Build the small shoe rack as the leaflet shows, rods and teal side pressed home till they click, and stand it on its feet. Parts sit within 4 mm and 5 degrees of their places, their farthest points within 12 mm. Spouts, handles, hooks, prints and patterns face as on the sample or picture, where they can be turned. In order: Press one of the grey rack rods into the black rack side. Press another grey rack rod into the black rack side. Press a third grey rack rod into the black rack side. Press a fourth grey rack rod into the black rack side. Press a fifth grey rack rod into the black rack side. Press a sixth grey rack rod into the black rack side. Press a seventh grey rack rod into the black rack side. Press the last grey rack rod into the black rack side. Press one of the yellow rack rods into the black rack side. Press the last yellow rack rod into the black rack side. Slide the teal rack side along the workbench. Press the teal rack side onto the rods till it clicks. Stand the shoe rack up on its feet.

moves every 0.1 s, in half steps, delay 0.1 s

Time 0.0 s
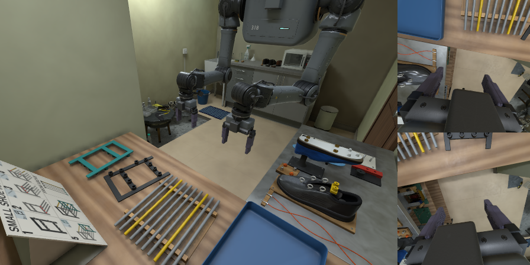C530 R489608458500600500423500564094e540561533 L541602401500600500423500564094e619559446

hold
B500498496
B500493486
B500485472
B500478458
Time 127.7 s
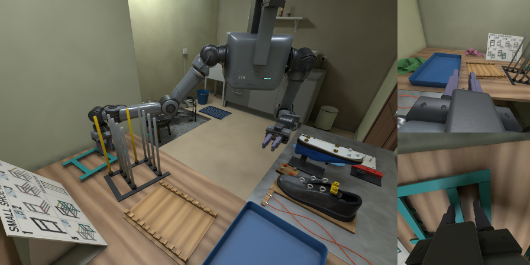C530 R376655459498600497556503583045e464596488 L575603402437514424424509565026e644616525

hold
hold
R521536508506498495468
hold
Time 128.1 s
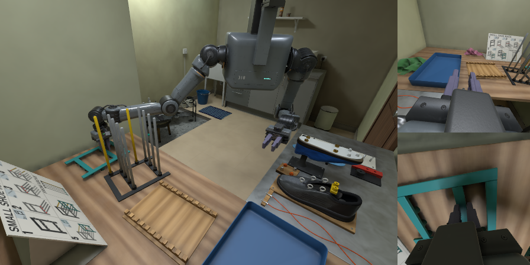C530 R376654459498600498556503583015e464596488 L575603402437514424424509565026e644616525

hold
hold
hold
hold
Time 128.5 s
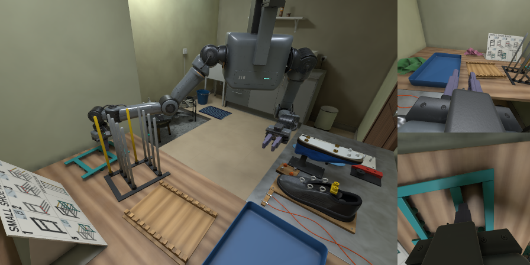C530 R376654460499600499556502583000e463596488 L575603402437514424424508565026e644616525

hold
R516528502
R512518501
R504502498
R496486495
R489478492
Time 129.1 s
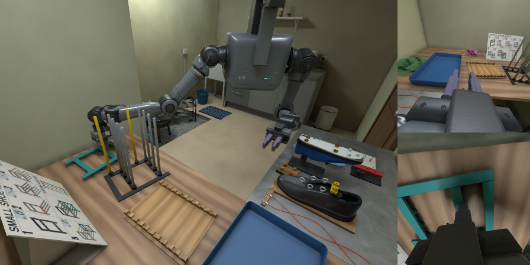C530 R376654460500600500556500583000e462595487 L575603403437514424424509565026e644616524

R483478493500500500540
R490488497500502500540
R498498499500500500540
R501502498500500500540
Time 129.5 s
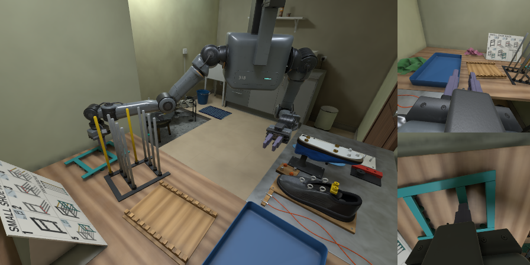C530 R373650458500600500556500583000e459591486 L575603402437514424424509565026e644616524

R500500500500500500540
R500498500500500500533
R500500500
hold
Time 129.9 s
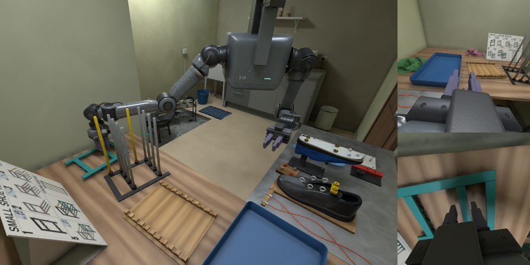C530 R374650458500600500556500583042e459591486 L575603403437514424424509565026e644616524

hold
hold
R500508500
R500518500
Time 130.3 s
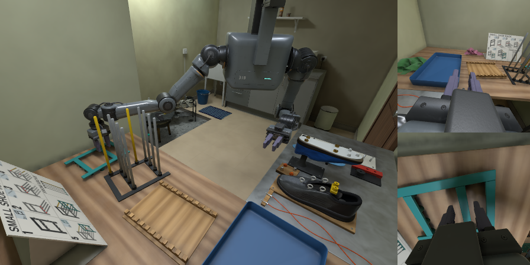C530 R374650458500600500556500583046e459591486 L576603403437514424424509565026e644616524

R502530501
R500534503
R499530502
R500520500
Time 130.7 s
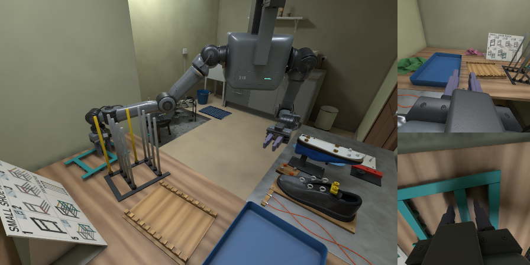C530 R374657458500600500556500583046e459591486 L576603403437514424424509565026e644616524

R500510500
hold
hold
R500500500500500500460
R500500500500500500460
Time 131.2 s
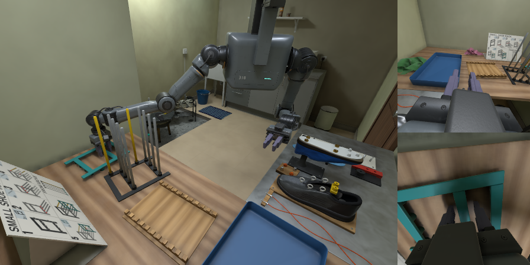C530 R374659458500600500556500583046e459590486 L576603403437514424424509565026e644616524

R500500500500500500460
R500500500500500500460
hold
hold
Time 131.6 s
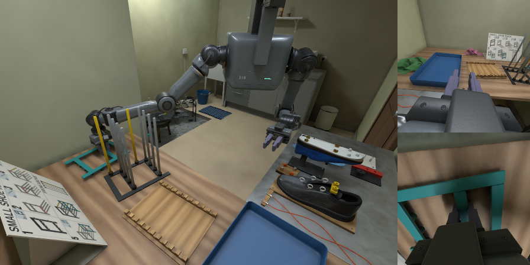C530 R374659458500600500556500583022e459590486 L576603403437514424424509565026e644616524

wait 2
R500498500 L500498500
R500492500e500496503 L500492500e500492500
R500484500e500486503 L500484500e500484500
R497474500e502476501 L500476500e500474500
R498466499e500468500 L498468499e500466500
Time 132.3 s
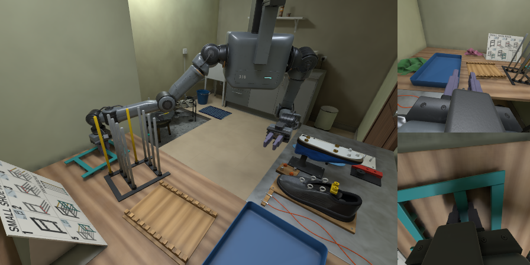C530 R374657459500600500556500583022e459589486 L576601403437514424424509565026e644615524

R500460500e502462501 L498462499e500462500
R500454500e503462500 L500456500e500460500
R500450500e503462500 L500452500e500460497
R500454500e502462501 L500452500e500460497
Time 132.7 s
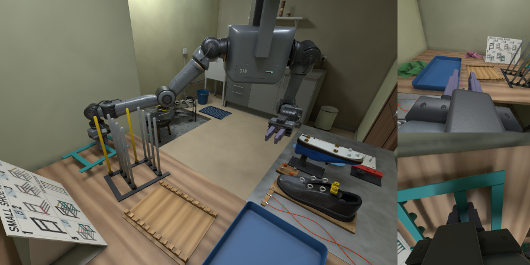C530 R374648459500600500556500583022e459581486 L576592403437514424424509565026e644607524

R498458499e500460500 L500458500e500460500
R500460500e500460500 L500462500e500460500
R500460500e501460498 L500462500e500460500
R500460500e500462500 L500460500e500460500
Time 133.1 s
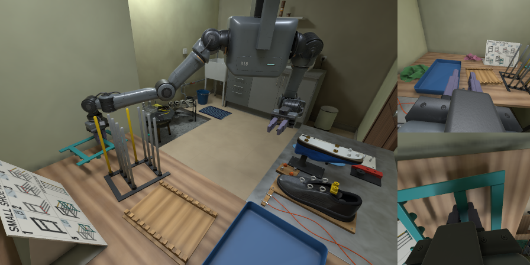C530 R374638458500600500556500583022e459572486 L576582403437514424424509565026e643598524

R498460499e500462500 L500462500e500460500
R498462499e500462500 L500464500e500460500
R498460499e501462498 L500460500e500462500
R500460500e503464500 L500460500e500462500
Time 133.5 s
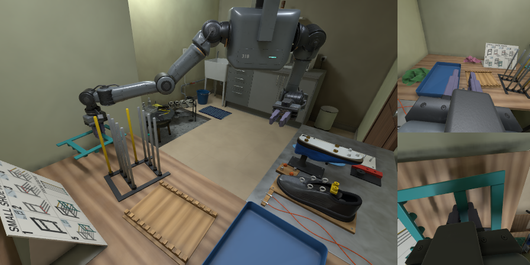C530 R374630458500600500556500583022e459563486 L576574403437514424424509565026e643589524

R500460500e502464501 L498462499e500462500
R500462500e500462500 L498464499e500460500
R500462500e501460498 L500464500e502460501
R500460500e501460498 L500460500e502460501
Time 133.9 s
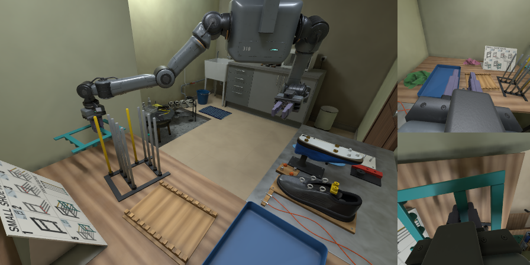C530 R374621458500600500556500583022e459555486 L576565402437514424424509565026e643580524

R500460500e500460500 L500460500e500460500
R498458499e500460500 L500460500e500460500
R498460499e500462500 L500462500e500460500
R500460500e502462501 L500460500e500460500
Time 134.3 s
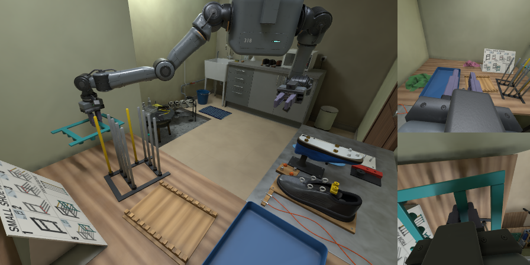C530 R374612458500600500556500583022e459546486 L576556402437514424424509565026e644571524

R500460500e502462501 L500460500e500460500
R500460500e500462500 L500460500e500460500
R500462500e501460498 L500462500e500460500
R500460500e501460498 L500462500e500460500
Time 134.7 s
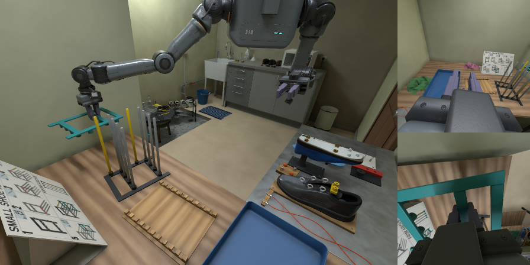C530 R374603458500600500556500583022e459537486 L576547403437514424424509565026e644563524

R498460499e500460500 L500462500e500460500
R498460499e500462500 L500462500e500460500
R500460500e500462500 L499462502e500460500
R500462500e500462500 L500462500e500460500
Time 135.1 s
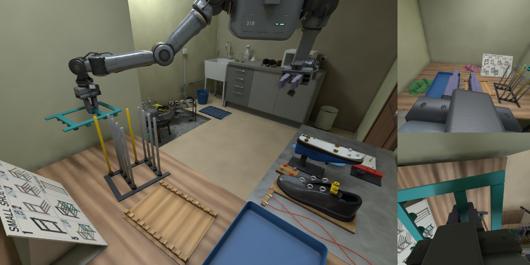C530 R374595458500600500556500583022e459528486 L576538403437514424424509565026e644554524

R500466500e500460500 L500466500e499460502
R500472500e498460499 L498474499e500460503
R500480500e500472497 L498482499e500472503
Re500488500 L500490500e500488500
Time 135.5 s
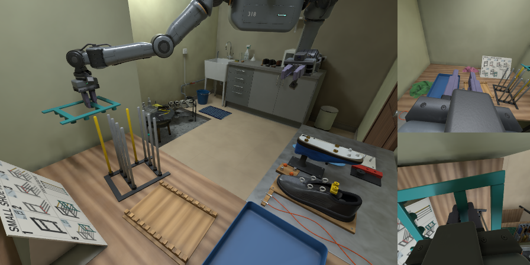C530 R374587458500600500556500583022e459519486 L576531402437514424424509565026e644545524

R500496500
hold
hold
hold
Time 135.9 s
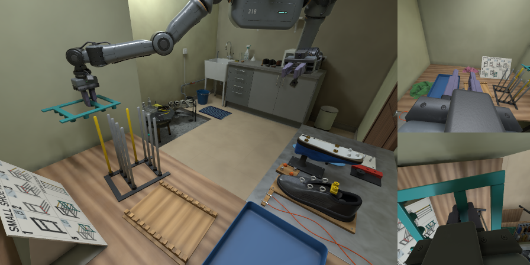C530 R374586458500600500556500583022e459518486 L576530403437514424424509565026e644543525

hold
R498498499
Re498494486
Re497488480
Re496486482
Re493484483
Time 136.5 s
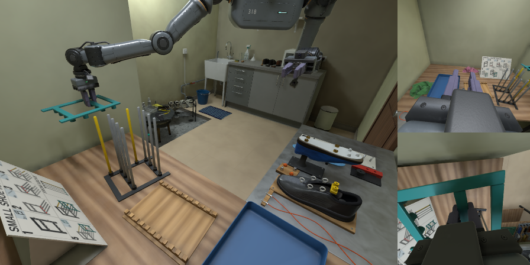C530 R374586458500600500556500583022e458516484 L576530403437514424424509565026e644543524

R501494498500498500500
R503486495499494502500e503502495
R507478490497486500500
R510464483497476500500 L500500500
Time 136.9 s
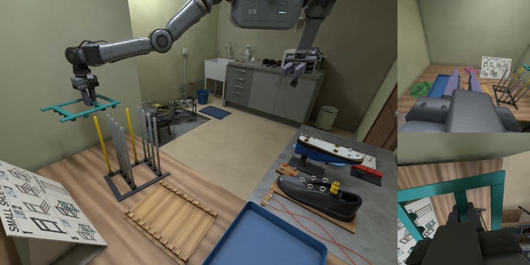C530 R374585458500600500554500584022e458515481 L576530403437514424424509565026e644543524

R513456482500468500500
R520456480500464500500
R522462476500464500500
R520472475500464500500
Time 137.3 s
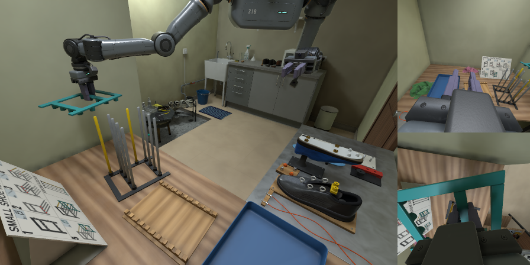C530 R377577455499600499536501593022e461519483 L576530403437514424424509565026e644543525

R519480474500462500500
R520486472500462500500
R519492470499464502500
R519498467500464500500
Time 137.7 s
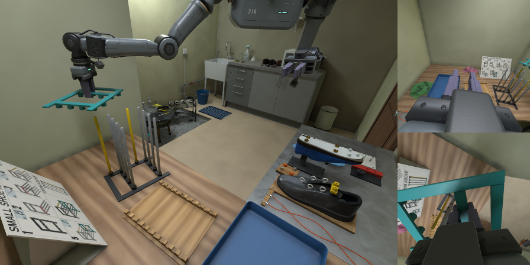C530 R382571448499600499504501600022e464522484 L576530403437514424424509565026e644543525

R519502467500462500500
R516504467500462500500
R518504468500464500500
R520504468500464500500
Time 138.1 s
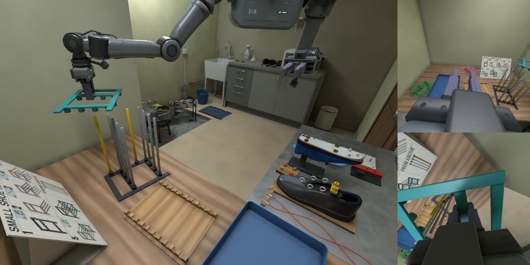C530 R386572441499600499475500597022e466523482 L576530403437514424424509565026e644543525

R521502471498464499500
R523502472498464499500
R524500473500464500500
R526500474500462500500
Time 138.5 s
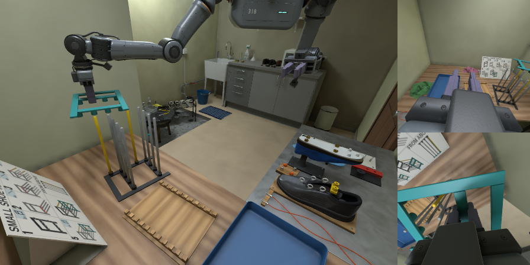C530 R391572434499600499449501586022e469525480 L576530403437514424424509565026e644543525

R526498477500462500500
R528498478500464500500
R530498479500464500500
R531496478500462500500
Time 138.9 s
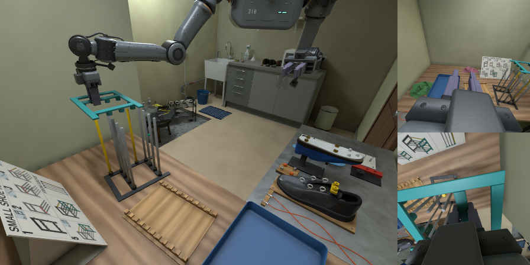C530 R397572429499600499426500567022e473527479 L576530403437514424424509565026e644543525

R532498479501462498500
R532498479501464498500
R532498479500464500500
R531496478500462500500
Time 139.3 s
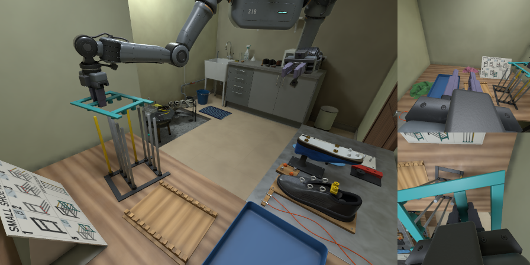C530 R404572424499600499410500543022e477529478 L576530403437514424424509565026e644543524

R530498479501462498500
R528498478501464498500
R527498480501464498500
R525498479500464497500
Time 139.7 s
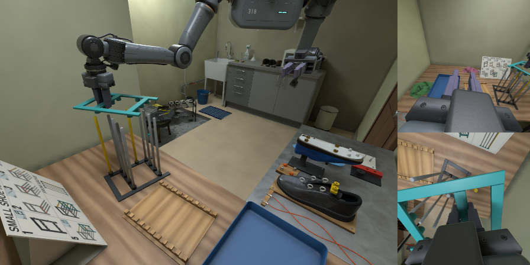C530 R411572420499600500401499515022e480530477 L576530403437514424424509565026e644543525

R524498477500464497500
R522498479500462500500
R522498476500462500500
R520500475501464498500
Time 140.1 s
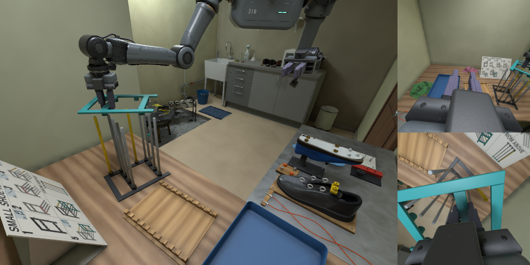C530 R416571415500600500401500485022e483530475 L576530403437514424424509565026e644543525

R520500475501464498500
R520504475500462500500
R520506475500464500500
R520506475500464500500
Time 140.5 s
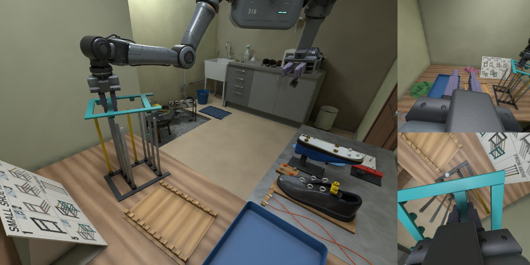C530 R421572409501600500410501457022e484530472 L576530403437514424424509565026e644543525

R519510477500468500500
R516516482500474500500
R511514488500484500500
R505512493500492500500
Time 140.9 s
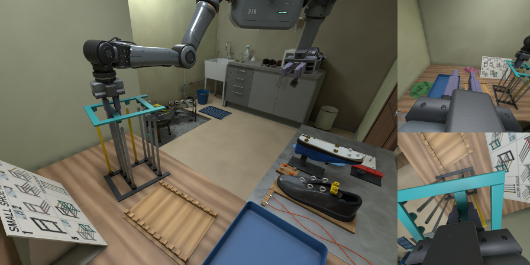C530 R425575404500600500423500437022e485529470 L576530403437514424424509565026e644543525

R502508497
hold
R500500500
hold
hold
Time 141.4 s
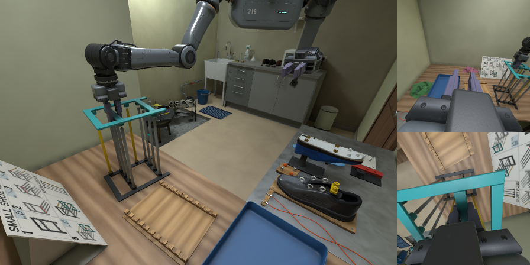C530 R426577403500600500425500434022e485529470 L576530403437514424424509565026e644543525

R500504500
R500512500500498500500
R499522502
R499526502
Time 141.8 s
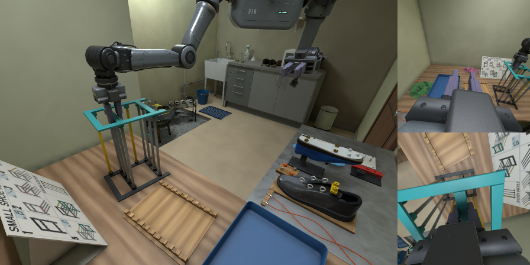C530 R426579403500600500426500433022e485529470 L576530403437514424424509565026e644543525

R502528501
R503528502
R505520503
R507522505
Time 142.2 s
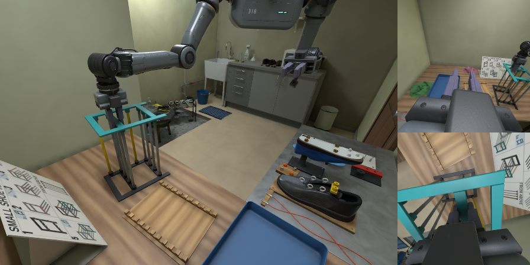C530 R426583403500600500425500433022e484530471 L575530402437514424424509565026e644543525

hold
hold
hold
R505512503
R505502503500498500500
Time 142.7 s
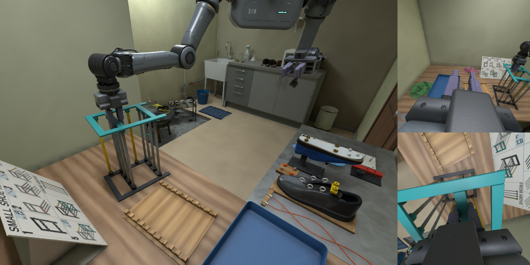C530 R426584403500600500425500433022e484530472 L575530402437514424424509565026e644543525

R505480503497498505500
R502454501490496510500
R488436489484492516500
R476434478483490520500
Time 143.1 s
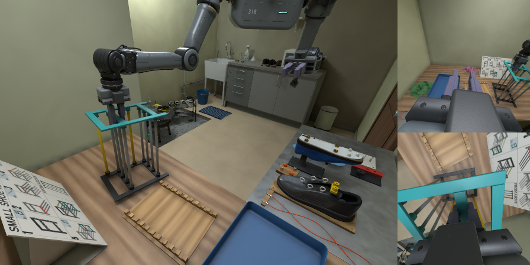C530 R427579404495600494427492432022e487532474 L576530403437514424424509565026e644544524

R469440475483488520500
R466454478483488520500
R476472493482490519500
R496488512482492519500
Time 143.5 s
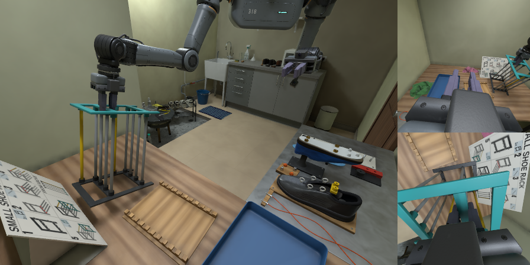C530 R421569399482596478436472428022e487533476 L576530403437514424424509565026e644543524

R522502535479496519500
R539508552479498519500e562546599
R551512563479500519500e565540618
R558518571479500519500e558526640
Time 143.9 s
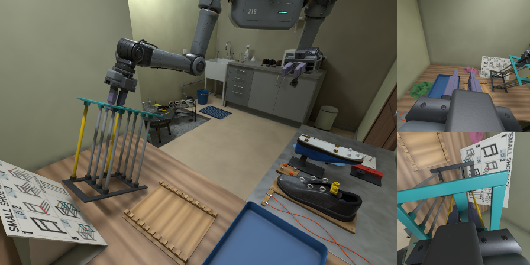C530 R427568407469587462445451433022e497541491 L576530402437514424424509565026e644543524

R559522576480500518500e545508657
R557528575480500518500e533488664
R556532572481500516500e533474654
R558538571481500516500e546464631
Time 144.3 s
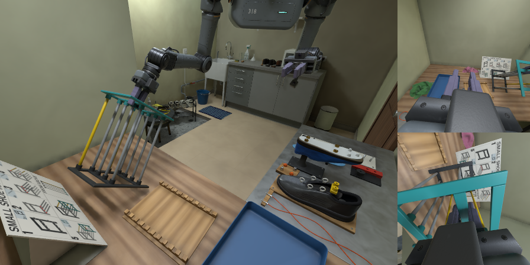C530 R440571423457573447454431443022e507543525 L576530403437514424424509565026e644543524

R556542570478502516500
R554542568478502516500
R552544564480502515500
R551546563480502515500
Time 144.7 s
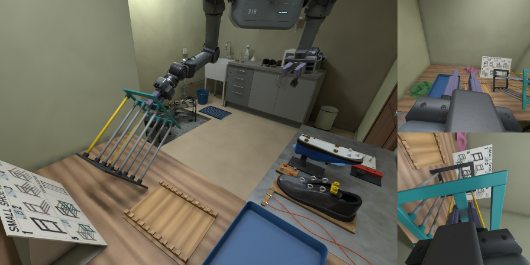C530 R452578438447555436466417456022e521535550 L576530403437514424424509565026e644543524

R550552561480502515500e544466541
R545554554478502516500e519474531
R531556539477500515500e508492506
R515558520477500515500e504514478
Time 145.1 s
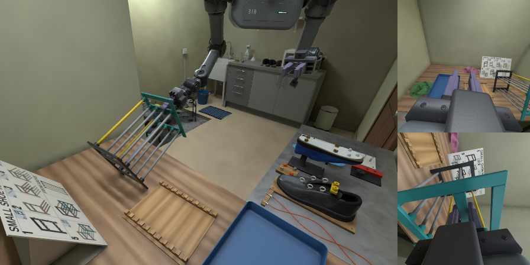C530 R462590451440536429478407472022e531527560 L576530403437514424424509565026e644544524

R491560489480500515500e490538449
R471562462481498513500
R462556453482498512500
R469550461485500511500
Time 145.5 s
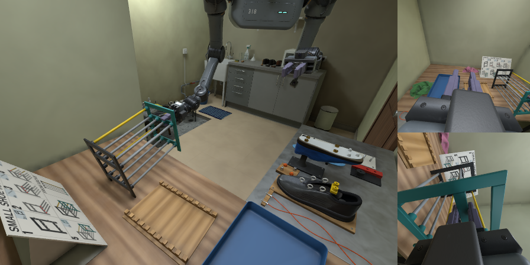C530 R459604447437515424491401488022e529534550 L576530403437514424424509565026e644543525

R482542477489500509500
R491534491491500506500
R498526503494500505500
R504520505495500504500
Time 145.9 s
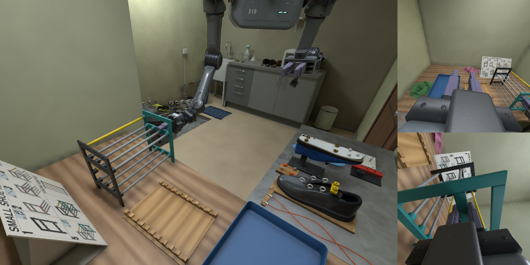C530 R456613444436503423498400497022e524542534 L576530403437514424424509565026e644543525

R503514502
R502508501500500500500
R500504500500500500500
hold
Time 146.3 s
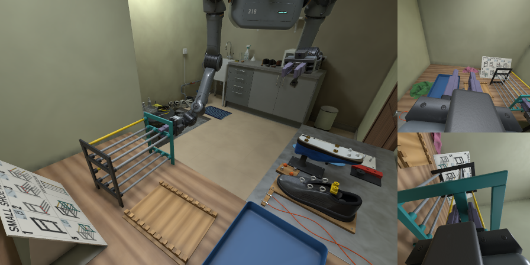C530 R457615444436500423500400500022e523543530 L576530403437514424424509565026e644543525

hold
R500498500
hold
hold
hold
R500500500500500500522
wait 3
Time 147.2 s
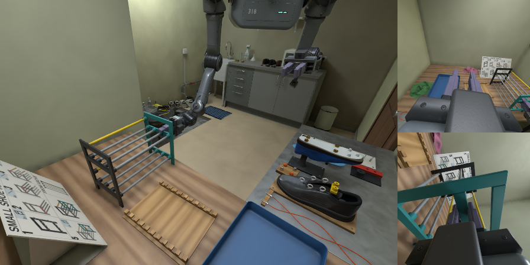C530 R457615444436500423500400500022e523543530 L576530403437514424424509565026e644543525

hold
hold
hold
R505502506
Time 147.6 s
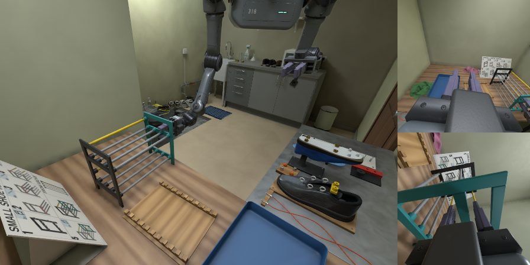C530 R457615444436500423500400500044e523543530 L576530403437514424424509565026e644543525

R512504514
R523504529
R534500542
R538500547
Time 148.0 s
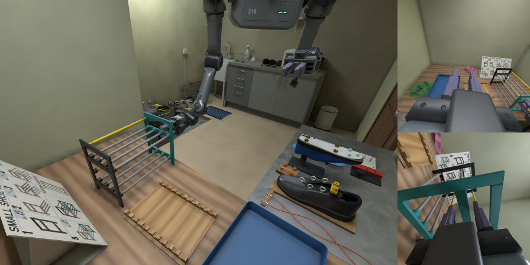C530 R460616448436500423500400499044e525542532 L576530402437514424424509565026e644543525

R539500545
R532500535
R521500522
R509498511
